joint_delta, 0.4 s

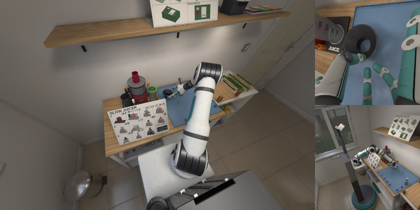R joints 36 52 87 53 47 62, 655 -255 94, 45 40 -80, -59 -54 -60, 23, tips 0 -20 147, 111 -36 131, 12 16 146, -12 15 146, -110 -36 132. Torso joints 777. Base. Head -20 52. Camera 13 159 857, 58 -21 -79, -34 -94 0

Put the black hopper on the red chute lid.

R481536479519481493501t500500500i502499498m500500500r500500500l496499496 B500500500
